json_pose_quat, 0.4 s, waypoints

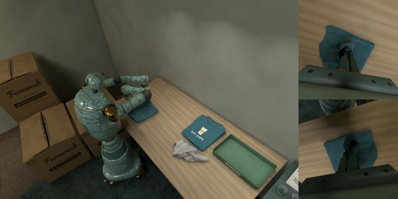R 333 -1 174, -1 0 -100, 9 100 0, 4. L 543 -21 173, 0 1 -100, -9 -100 -1, 5. Base. Camera -240 -1265 1428, 40 62 -67, 75 -64 -14
{"right": {"position": [0.333, -0.001, 0.174], "rotation": [0.004, -0.046, -0.999, -0.001], "gripper": 0.004}, "left": {"position": [0.543, -0.021, 0.173], "rotation": [0.003, -0.999, 0.047, 0.002], "gripper": 0.005}, "base": [0.000, 0.000, 0.000]}

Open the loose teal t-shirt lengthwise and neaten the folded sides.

{"right": {"position": [0.332, -0.003, 0.174], "rotation": [0.004, -0.046, -0.999, -0.002], "gripper": 0.005}, "left": {"position": [0.542, -0.022, 0.173], "rotation": [0.004, -0.999, 0.047, 0.001]}, "base": [-0.018, -0.076, -0.036]}
